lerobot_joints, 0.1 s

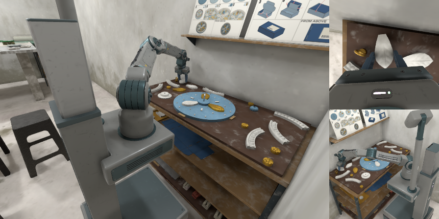R joints -50 67 -45 55 45 55 -4, 708 373 47, 29 9 -95, 27 -96 0, 54. Torso joints 403. Base. Camera -199 -502 458, 55 68 -49, 78 -62 2
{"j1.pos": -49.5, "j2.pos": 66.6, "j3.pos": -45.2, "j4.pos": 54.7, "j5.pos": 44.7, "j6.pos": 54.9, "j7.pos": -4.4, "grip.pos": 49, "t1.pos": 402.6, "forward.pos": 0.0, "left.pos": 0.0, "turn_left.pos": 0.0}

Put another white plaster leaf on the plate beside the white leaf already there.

{"j1.pos": -51.1, "j2.pos": 65.1, "j3.pos": -47.7, "j4.pos": 56.5, "j5.pos": 45.8, "j6.pos": 55.6, "j7.pos": -3.9, "grip.pos": 40, "t1.pos": 402.6, "forward.pos": 0.0, "left.pos": 0.0, "turn_left.pos": 0.0}
